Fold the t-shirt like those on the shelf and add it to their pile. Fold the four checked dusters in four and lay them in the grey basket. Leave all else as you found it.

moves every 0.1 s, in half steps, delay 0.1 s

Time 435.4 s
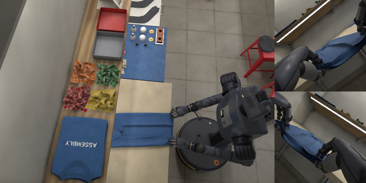C567 R576946380436574479430432477010t515534624i521559625m504560625r487556621l472556609e697912422 L572946334435574518571567479006t515466625i521446626m504444625r487445622l472445610e695916296

Rt500504500i500495500m500496500r500495500l500495500 Lt500493499i500507498m500505500r501506500l500505500
Rt500504500i500495500m500496500r500495500l500495500 Lt500493499m500506500r500506500
Rt500505500i500495500m500495500r500495500 Lt500497499i499502499m500506499
Rt500505500i500494499m500495500 Lt500493498i499504499m501502499
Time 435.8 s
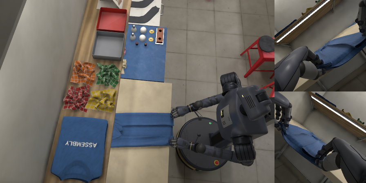C567 R577946380436574479429433477001t515538625i521554626m504555625r487550622l472550609e698912421 L572946334436574518571567479002t515464625i522448626m503448626r487451622l472451610e695916296

Rt500507499i500493498m500495500 Lt501484495i498509497m501504497
Rt500508499m500494500 Lt502476492i499514495m501506497
Rt500503499i499496499m500494499 Lt502474490i498515494m501507496
Rt500511496i498494498m500496498
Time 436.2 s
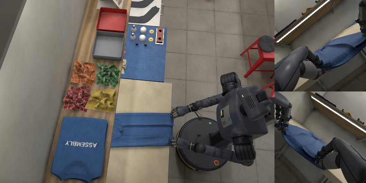C567 R577946380436574479429433477000t515538626i522552626m504552627r487548622l472548609e698912421 L572946334436574518571567479000t516463625i522448626m504449626r487452622l472451610e695916296

Rt501521493i498489496m500494496
Rt503528489i498485494m501493495
hold
Rm501492496
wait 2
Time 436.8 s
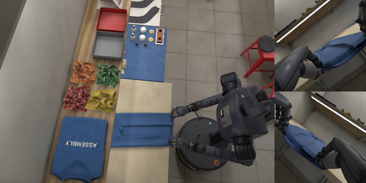C567 R577946380436574479429433477000t514541625i521551626m504552626r487547622l472548609e698912421 L572946334436574518571567479000t514462625i518448626m505449626r487452622l472451610e695916296

R503500499 L502500501
R507500498 L504500499
R511500499 L506500500
R511500499 L506498500
R511500498 L506498500
